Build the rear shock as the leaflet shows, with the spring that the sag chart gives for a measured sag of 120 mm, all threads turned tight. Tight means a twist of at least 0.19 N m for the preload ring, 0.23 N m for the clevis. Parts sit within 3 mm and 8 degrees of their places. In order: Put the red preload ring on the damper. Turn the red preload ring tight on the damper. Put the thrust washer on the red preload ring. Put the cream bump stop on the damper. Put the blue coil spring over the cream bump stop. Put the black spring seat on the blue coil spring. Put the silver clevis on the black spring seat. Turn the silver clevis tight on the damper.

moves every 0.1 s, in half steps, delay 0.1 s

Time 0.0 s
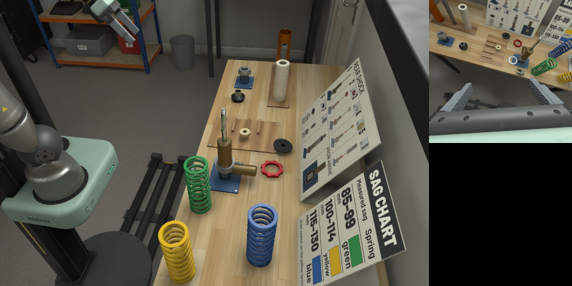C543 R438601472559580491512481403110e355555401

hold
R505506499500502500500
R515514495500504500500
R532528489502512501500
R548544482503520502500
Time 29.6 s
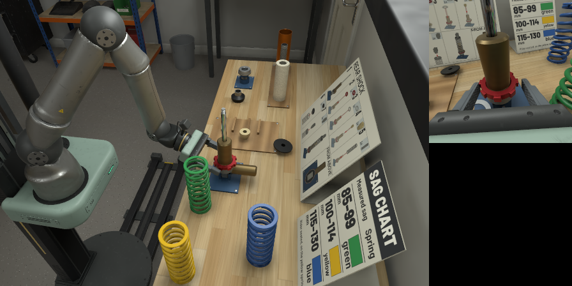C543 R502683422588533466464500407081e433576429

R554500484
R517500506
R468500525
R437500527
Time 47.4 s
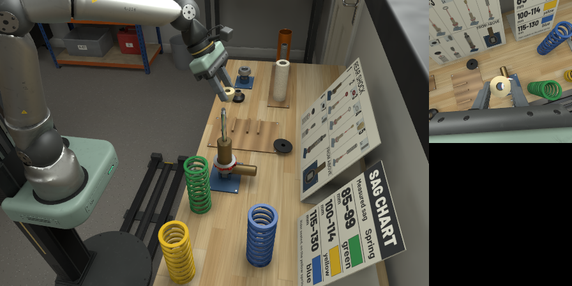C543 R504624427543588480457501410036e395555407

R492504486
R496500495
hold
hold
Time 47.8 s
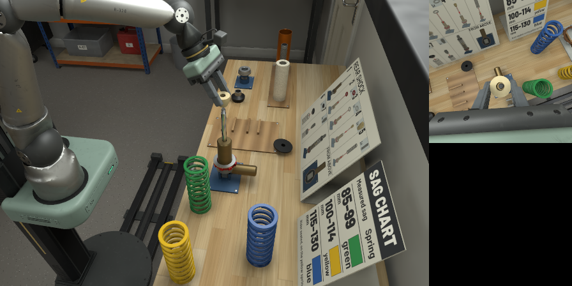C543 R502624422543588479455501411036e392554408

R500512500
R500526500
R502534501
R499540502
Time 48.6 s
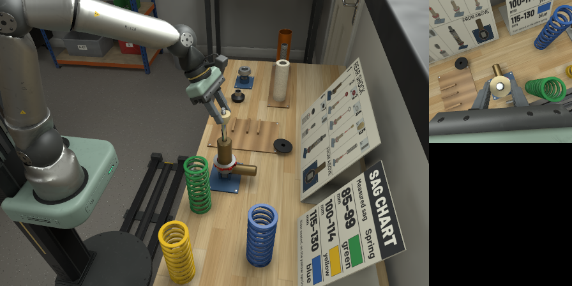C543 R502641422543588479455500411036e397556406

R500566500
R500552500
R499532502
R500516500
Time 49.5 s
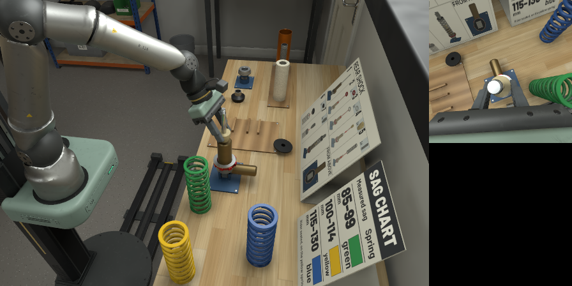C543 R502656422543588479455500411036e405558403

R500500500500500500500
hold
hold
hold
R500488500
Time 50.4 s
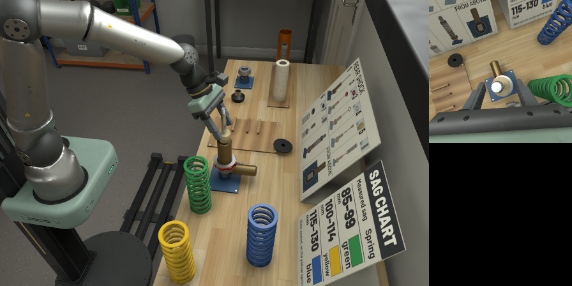C543 R502649422542588479455500411058e402557404

R559452456502512504511
R568482429504514505500
R566502407502516504520
R552518391502516504500
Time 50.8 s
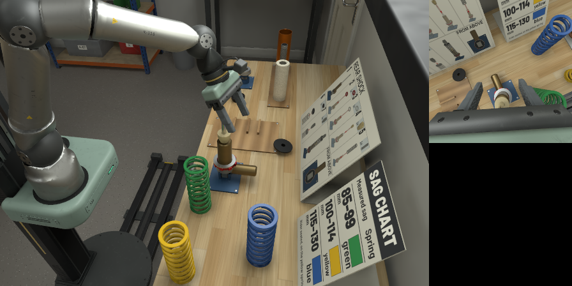C543 R513638413538589477448500415069e408560400

R533526387502514504508
R517526382502512501500
R508526379500512500505
R501524379500510500500
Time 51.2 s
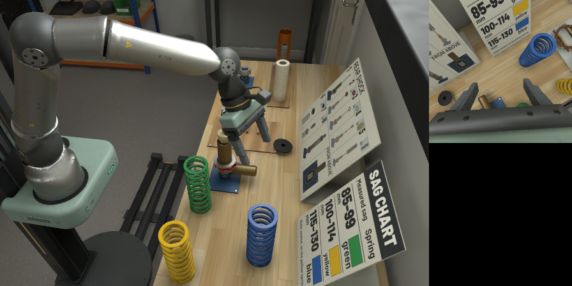C543 R522643387533591475438500421088e416565391

R498522380500506500500
R501520391
R505518407
R506514436
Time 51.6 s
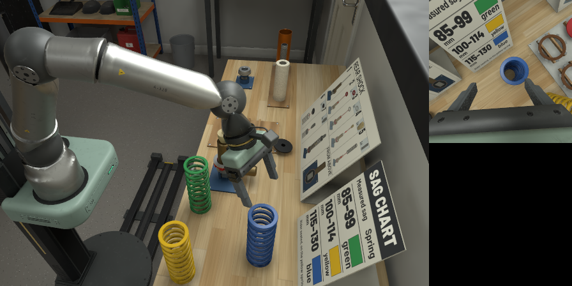C543 R522648361531591473435500424093e417568381

R508508460
R505504484
hold
hold
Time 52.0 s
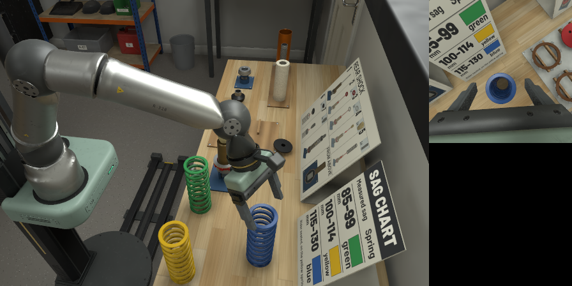C543 R523650351531591473434500424093e418571377

hold
hold
R500510500
R500524500
R500538500
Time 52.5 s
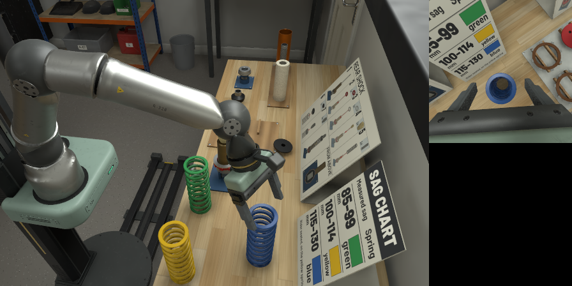C543 R523651352532591473435500424093e419571377

R502546501
R500548500
R500544500e513514487
R500534500e512512488
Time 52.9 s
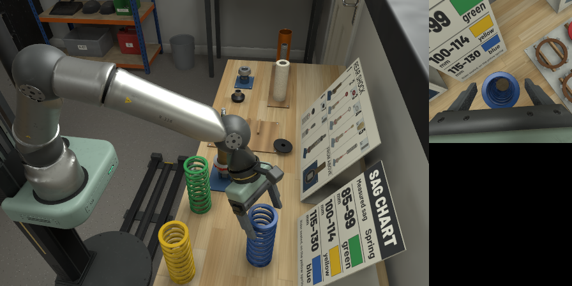C543 R523660352531591473434500424093e421573376

R501522498
hold
hold
R500500500
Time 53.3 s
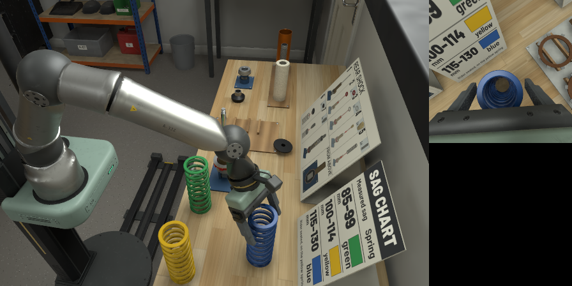C543 R523666352531591473435500424093e423575374

hold
R500502500502500501497
hold
R500504500
hold
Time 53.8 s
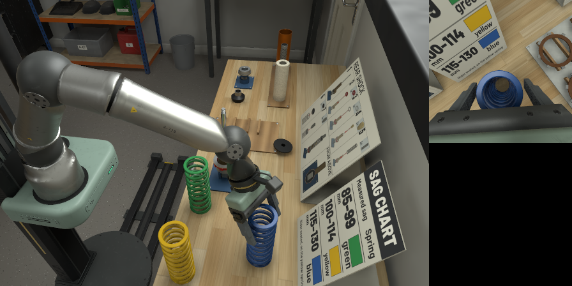C543 R523666351531591474434501424090e423575374

R500502500499500502466
R500500500
hold
hold
R498494503
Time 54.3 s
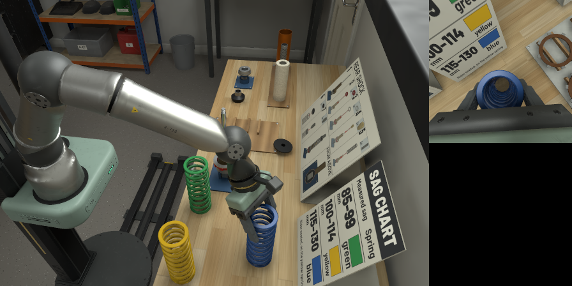C543 R523666352531591474435500424070e423575374

R497484510
R491462523500496500500
R486438536499494497500
R479416546499492497500
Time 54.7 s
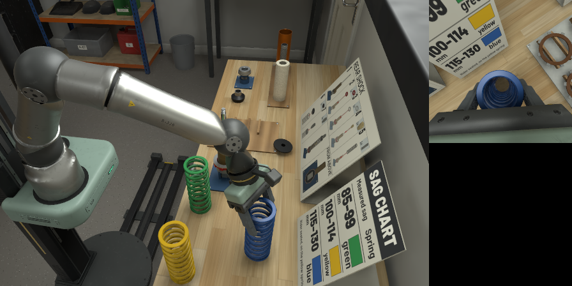C543 R522662355531592474436500423070e421573375

R477406554500488500500
R478404557500486500500
R478406557500486500500
R478406559500484500500
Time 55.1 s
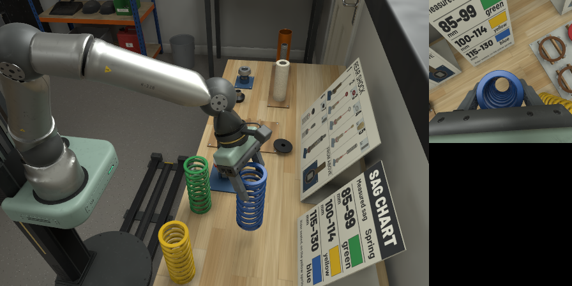C543 R517643367533592477443500418070e412565382

R477404558500484500500
R478404559500484500500
R479406562498482499500
R481408563499480497500
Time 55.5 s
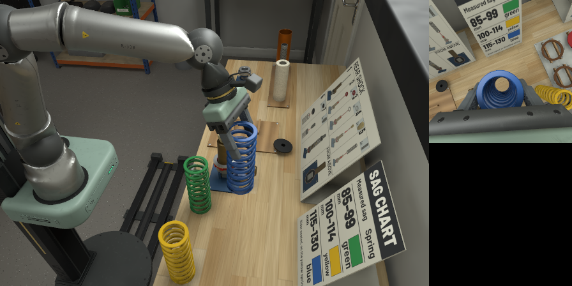C543 R512623380534592482454500411070e403560389

R481408566501480498500
R482410569499480497500
R483414571499480497500
R483418579499480497500
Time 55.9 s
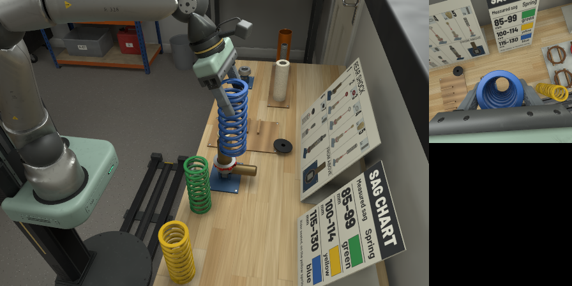C543 R508604395538592487468500405070e396556396

R484428584499480497500
R484448588499486497500
R488476586
R491496569500498500500
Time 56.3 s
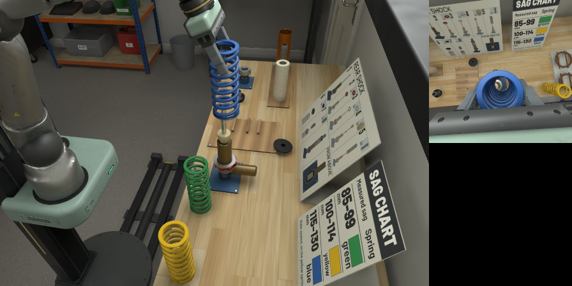C543 R504592414540591492479500402070e393555402

R494506545
R497506521
R498500508
hold
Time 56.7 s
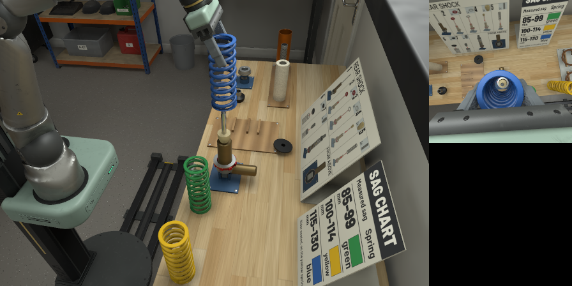C543 R503593422540591492480500402070e394555404

hold
hold
R498512499
R498532499
R497556501
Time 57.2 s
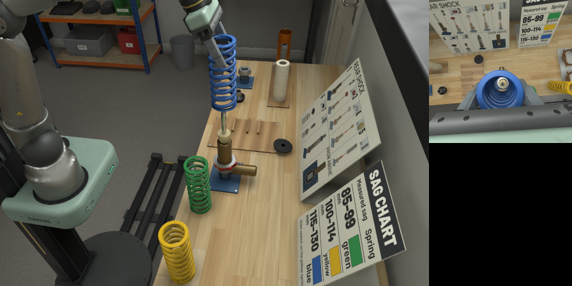C543 R503595422540591492480500402070e393555404

R497576501
R496584500
R497582498
R496572500
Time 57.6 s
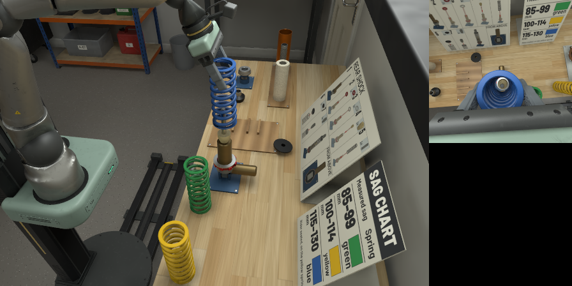C543 R503611422540591492480500402070e392555405

R497564501
R497564501e518506483
R497568501e521508480
R498570499e523508486
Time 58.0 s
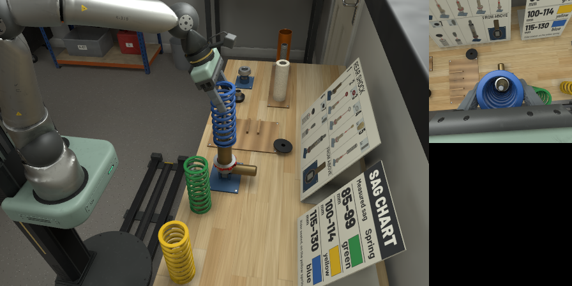C543 R503628422540591492480500402070e395555402

R496566502
R497550501
R497530501
R499514502
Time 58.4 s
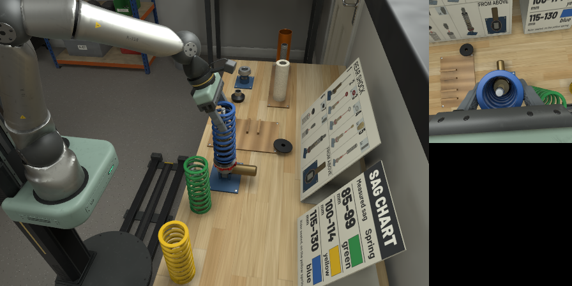C543 R503643422540591492480500402070e400557399

R498506499
hold
hold
hold
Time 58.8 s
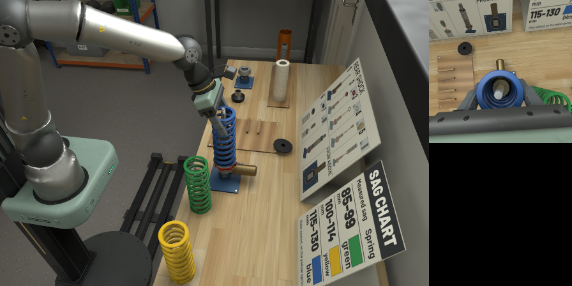C543 R503646422540591492480500402070e401557399

R500498500500500500522
hold
R497500501
hold
hold
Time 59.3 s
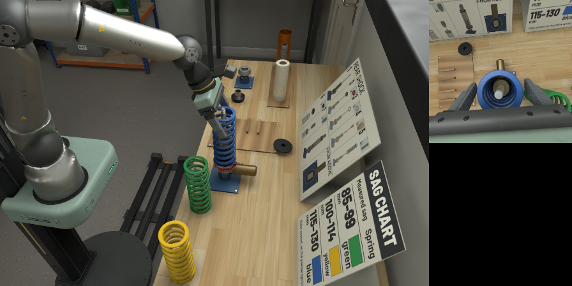C543 R503645422540591492480500402092e401557399

hold
R511494497
R526488495
R551478493
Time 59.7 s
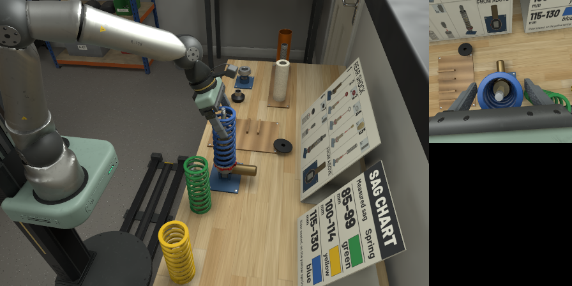C543 R505645422540591492480500402092e402558398

R572472497500502500500
R592478506500504500500
R602492524498506499500
R597520544497508498500
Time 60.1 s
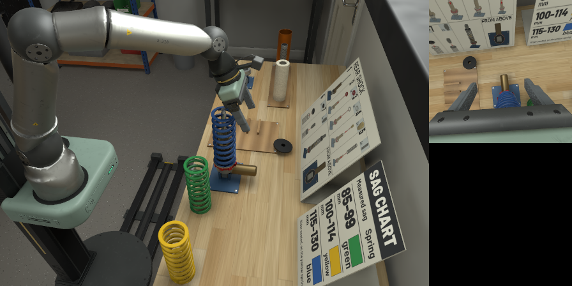C543 R522640422539591491478500403092e415563394

R583546560497510498497
R566568565498510496500
R554580565498512496500
R544588562498512496500
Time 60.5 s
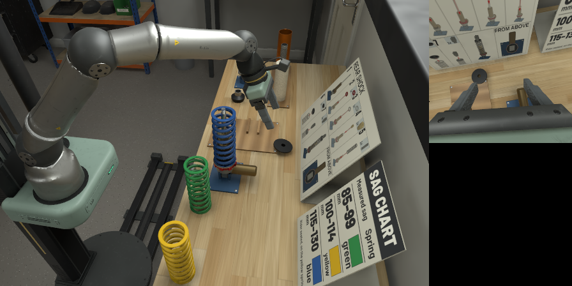C543 R539651435539591486470498405089e436576401

R540596557498512496500
R536600549498512496500
R535602542497512498497
R534594537497510498500
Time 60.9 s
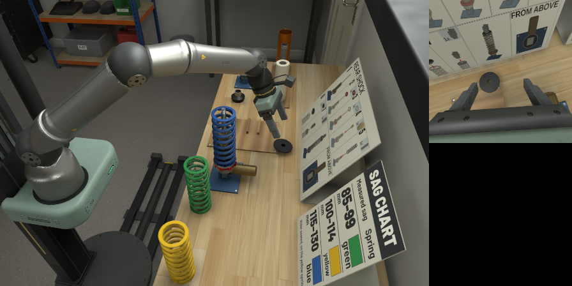C543 R548672446539590480461497408089e449590413

R529580529498506496500
R520554521
R511532513501502498500
R506514506
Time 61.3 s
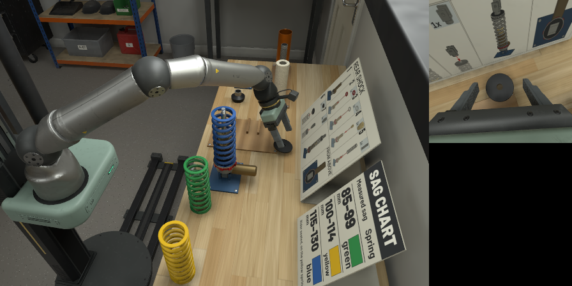C543 R554688452539589477457496410086e457604421

R501504503
hold
hold
R500508500
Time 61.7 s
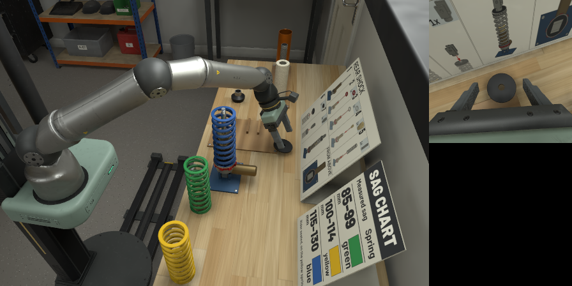C543 R554689453539589477457496410086e458606422

R501516498
R499524497
R499526497
R500522500
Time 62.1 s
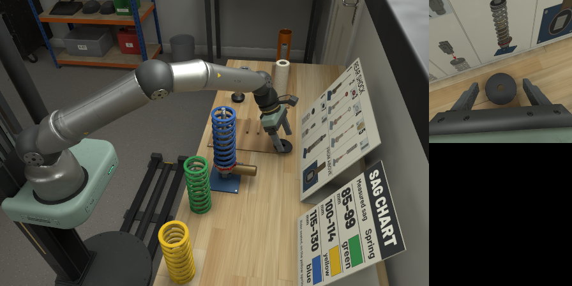C543 R554693452539589477457496410086e459607422

R500514500
hold
hold
R501500498
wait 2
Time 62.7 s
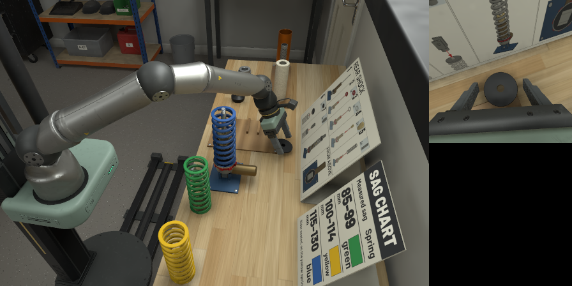C543 R554695452539589477457496410086e459608423

hold
R500500500500500500470
hold
hold
hold
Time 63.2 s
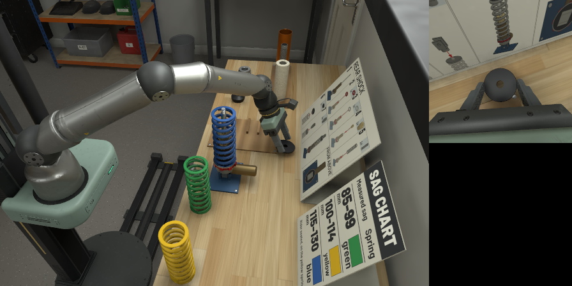C543 R554695452539589477457496410055e459608423

R497494498
R491480495
R482456491e487466483
R472430485
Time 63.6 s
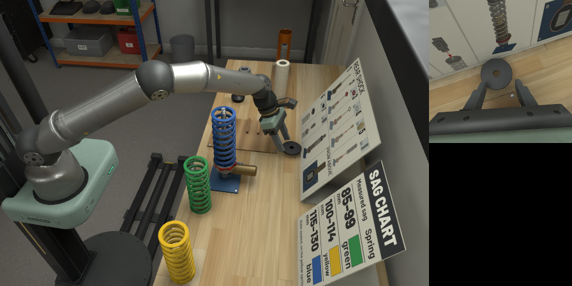C543 R553693451539589477457496410056e458606422

R462408477
R454394475500502500500
R451388473498502499500
R449388472499504497500
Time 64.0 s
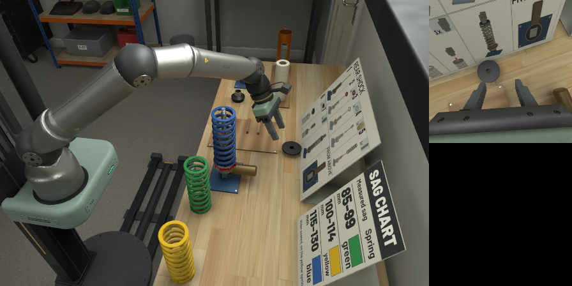C543 R545674447540589477456497410056e450591416

R449388469499506497500
R447388468498506496500
R443390466499506495500
R438392463499506495500
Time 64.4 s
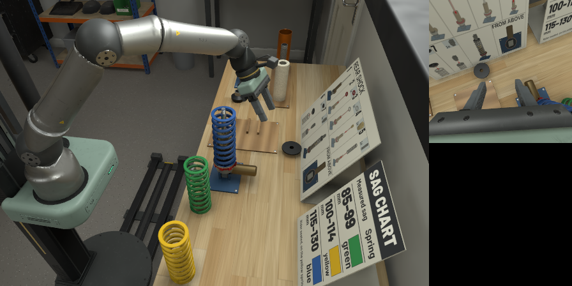C543 R534649440542587475453497412056e434574411

R433400457498508492500
R426414453497512489500
R418436450497512489500
R416468449496510491500
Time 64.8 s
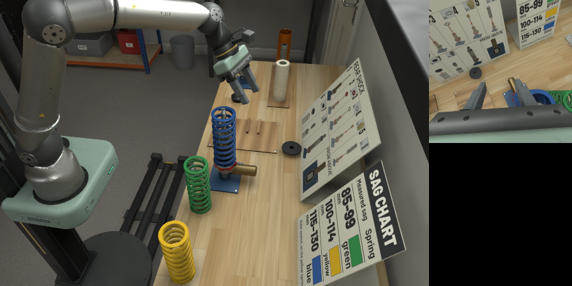C543 R519628431547584471448499415056e412561409

R431492456497508493500
R454500472
R474502485
hold
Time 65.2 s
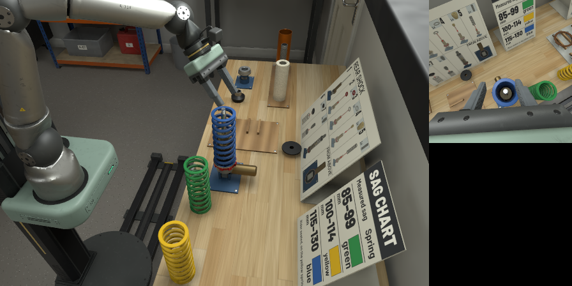C543 R504624422549580467443501418056e393555411

hold
R503500499
hold
R506500501
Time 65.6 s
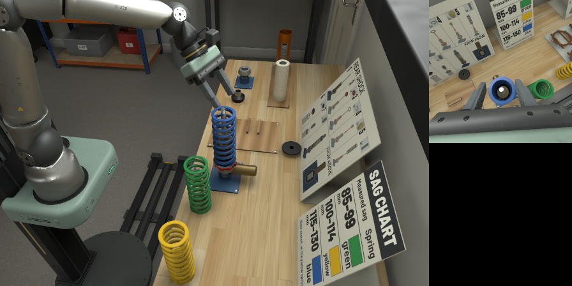C543 R502624422549581467443501418056e391554411

R520502505
R542508511
R568516520
R587532529502498501500
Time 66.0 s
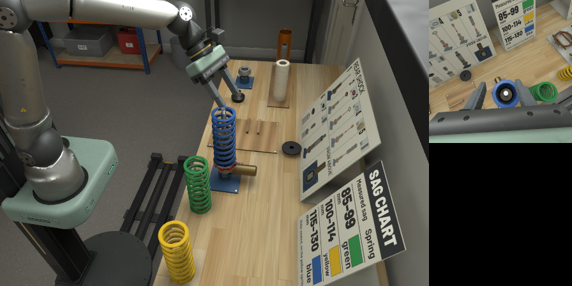C543 R507624423549581467443501418056e397556410

R594552538501496503500
R591568543501494503507e611554497
R584580546502492501500
R576586544502490501516
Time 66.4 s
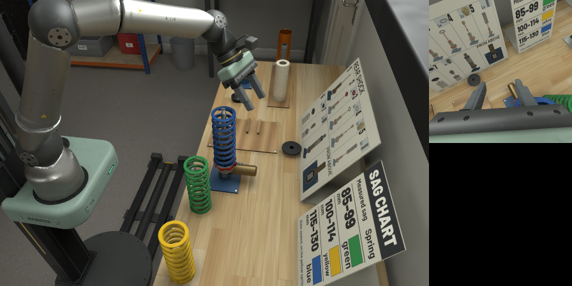C543 R527635431548582468445500416056e421565408

R569592544502490501500
R566598542503490502525
R562600540502490504500
R561602539501492503520
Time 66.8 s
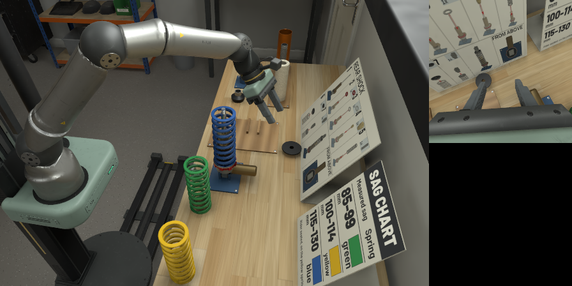C543 R543655440548584473451500413066e440580412

R558604535502492501500
R552600529
R546590525501496498500
R534572521
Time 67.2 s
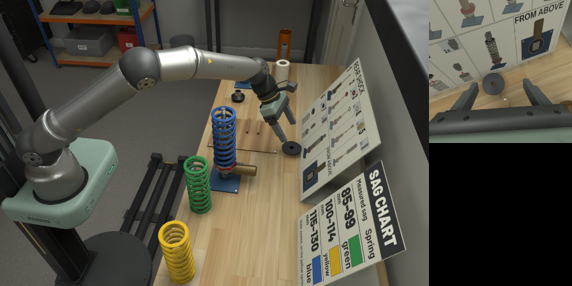C543 R556678447547585476455500411086e454598418

R522548511
R511524504
R503508502
hold
